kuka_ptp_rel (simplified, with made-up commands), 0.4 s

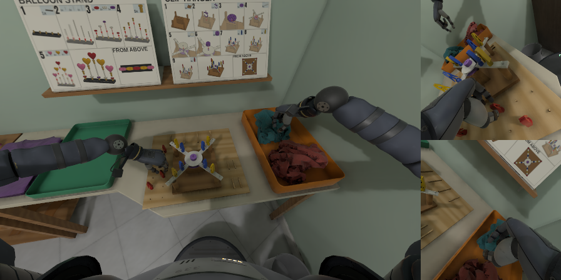R joints 66 64 -62 107 68 -64 23, 564 -287 221, 0 0 -100, 95 32 0, 8, tips 15 31 125, 16 63 126, 6 44 74, -10 40 66, -21 39 60. L joints 79 64 -108 106 111 -39 -58, 440 225 63, 0 0 -100, -17 99 0, 9, tips 15 -30 124, 15 -64 126, 6 -43 74, -10 -40 66, -21 -39 59. Torso joints 708. Base. Head 0 49. Camera 128 0 637, 66 0 -75, 0 -100 0

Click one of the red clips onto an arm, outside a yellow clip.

R: GRIP(7.4)
L: GRIP(0.6)
L: SET_thumb({thumb_x 0.1, thumb_y -8.2, thumb_z 0.4})
L: SET_index({index_x 1.4, index_y 11.7, index_z 0.3})
